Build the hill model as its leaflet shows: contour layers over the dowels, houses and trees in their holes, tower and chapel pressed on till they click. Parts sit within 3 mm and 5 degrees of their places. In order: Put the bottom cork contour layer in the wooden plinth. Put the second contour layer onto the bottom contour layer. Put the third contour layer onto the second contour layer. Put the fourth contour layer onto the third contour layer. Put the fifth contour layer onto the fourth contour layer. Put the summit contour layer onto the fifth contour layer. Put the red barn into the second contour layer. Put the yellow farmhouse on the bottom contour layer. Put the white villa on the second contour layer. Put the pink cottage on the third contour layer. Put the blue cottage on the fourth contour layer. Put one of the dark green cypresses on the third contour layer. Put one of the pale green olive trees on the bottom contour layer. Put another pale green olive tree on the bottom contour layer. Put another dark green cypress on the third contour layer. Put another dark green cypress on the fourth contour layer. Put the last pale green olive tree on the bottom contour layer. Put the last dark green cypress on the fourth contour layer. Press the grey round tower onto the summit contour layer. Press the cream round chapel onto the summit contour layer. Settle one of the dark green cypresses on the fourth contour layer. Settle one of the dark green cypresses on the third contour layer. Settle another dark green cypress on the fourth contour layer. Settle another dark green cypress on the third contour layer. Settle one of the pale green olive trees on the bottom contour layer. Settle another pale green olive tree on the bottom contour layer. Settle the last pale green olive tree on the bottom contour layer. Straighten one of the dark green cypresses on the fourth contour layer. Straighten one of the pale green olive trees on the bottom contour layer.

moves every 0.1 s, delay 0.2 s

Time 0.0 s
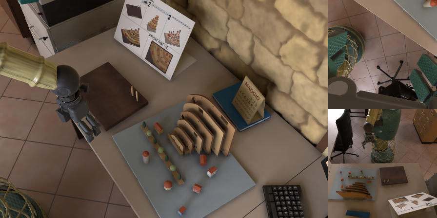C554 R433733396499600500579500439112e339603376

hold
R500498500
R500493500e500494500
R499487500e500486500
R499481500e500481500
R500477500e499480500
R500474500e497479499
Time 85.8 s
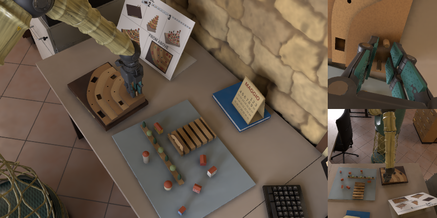C554 R467785478499600500580501560024e417630429

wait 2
R500497500
R500491500
R501483498
R503478494501500500497
R509479488
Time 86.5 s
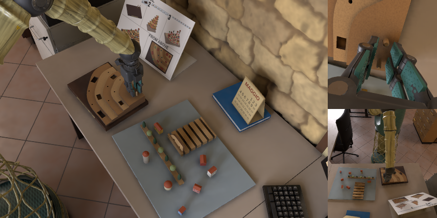C554 R467781478499600500580501560024e416627427

R515484480501501500500
R522491473501502501500e514492479
R526497467e520497476
R528501463501501501500e524499472
R529501461502501501500e525500469
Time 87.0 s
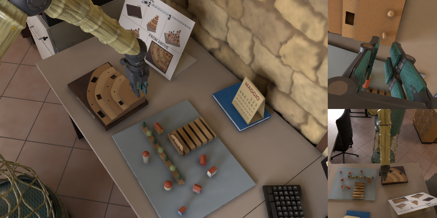C554 R478774464499600502581500558021e422621416

R529501461502502501500e524501469
R529500462501502501500
R530500462501501501500
R530501462501501501500
R529501462501502501500
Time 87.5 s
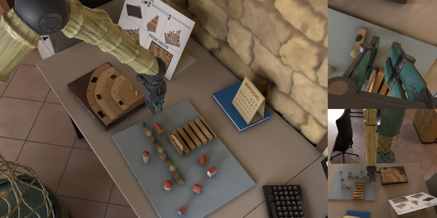C554 R493775445497600505583500557021e436621399

R528501463502502501500
R528501463e518506469
R527502463501501501500e515507473
R523504470501501501500
R518506476501501500500
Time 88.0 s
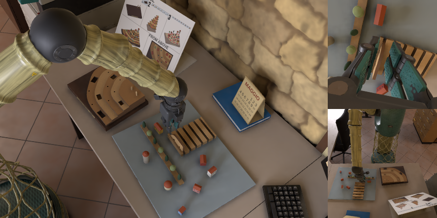C554 R510775424494600508584500554021e447625381

R512506484
R507505492
R502503498
hold
hold
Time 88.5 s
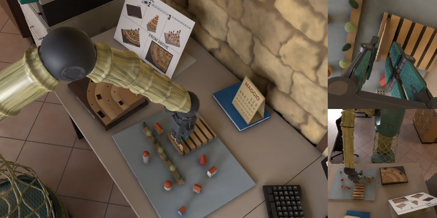C554 R516778417494599509585500553021e451628375

hold
hold
R500503500
R500506500
R499510500
R499513500
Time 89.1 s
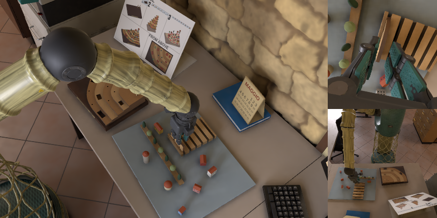C554 R516780417494599509585500553021e452629375

R500515500
R500516500
R500514500
R500510500500501500500
hold
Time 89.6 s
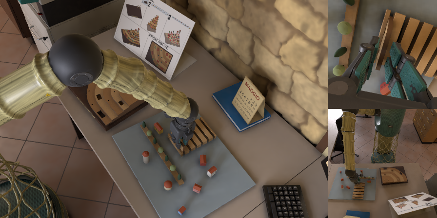C554 R516788417494599509585500553021e454635376

R499501500
R499499500500500500479
hold
hold
R500500500
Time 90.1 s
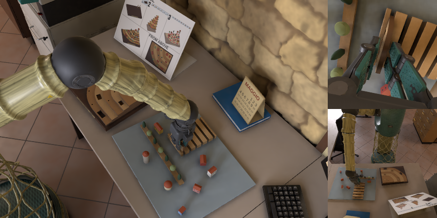C554 R516789417494599509585500553007e455636376

R500499500
R500496500
R500491500
R500485501
R499481501
R500480500
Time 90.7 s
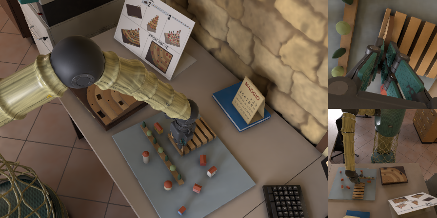C554 R516786417494599509585500553007e454634375

R500483500
R499490500
hold
R500500500
hold
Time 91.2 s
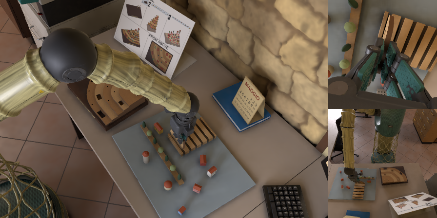C554 R516779417494599509585500553007e452629374

R499499501
R498496502501499498500e497495501
R496492504503499496500e495489498
R493489507506499494500
R490488510508499492500
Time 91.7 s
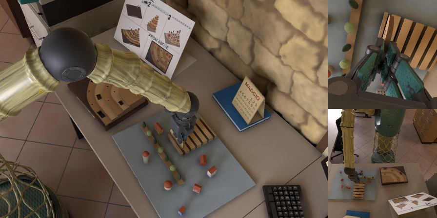C554 R515778417496599510585498553007e450626374

R488489513511499489500
R487489516513498487500
R485490516513498487500
R485490516514497487500
R485490516514497487500
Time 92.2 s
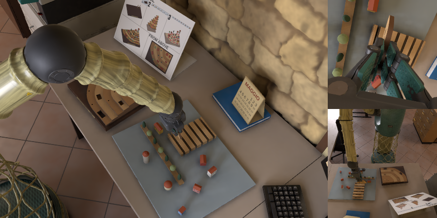C554 R508771425516594531579469552007e449618361

R486490515513497487500
R485490516512497487500
R484491517512497487500
R482493519511498486500
R480497521511499485500e511520487
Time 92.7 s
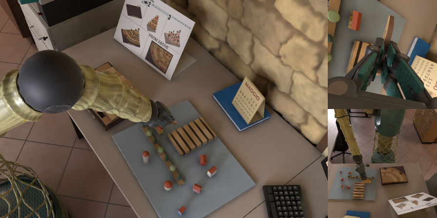C554 R501766433534579552567441546007e452620343

R477500524510499485500
R475502526510499485500
R473504528510500485500
R472506528510500485500e515532525
R471506529510501484500e514534532
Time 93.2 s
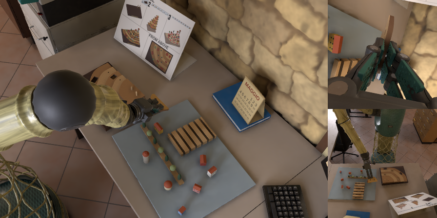C554 R489765445551555566546418533007e458631347

R472505529510501484500e511537539
R471506529510501484500e510540540
R471506528510502484500e508542541
R473507526509502486500e504542542
R476509523509501488500e502540537
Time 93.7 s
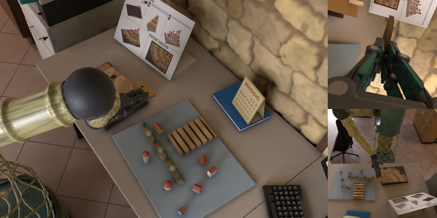C554 R472768462566522572518403514007e463651367

R482512518507500490500e501536530
R488515513504499493500e500531522
R493516507502499496500e500524514
R497516502e500517509
R499512501
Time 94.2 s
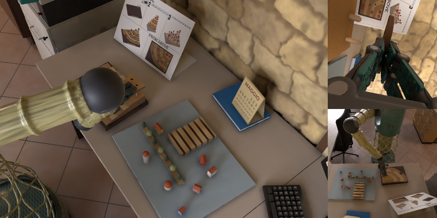C554 R463773470568504573503400503007e463668381

R499509500
hold
R500501500
hold
hold
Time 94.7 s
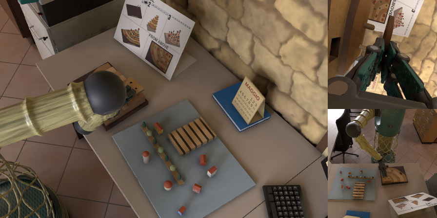C554 R463778470568504573503400503007e463671383

R500502501
R500503501
R500505500
R500506500
R500507500499500501500
R500506500498500502500
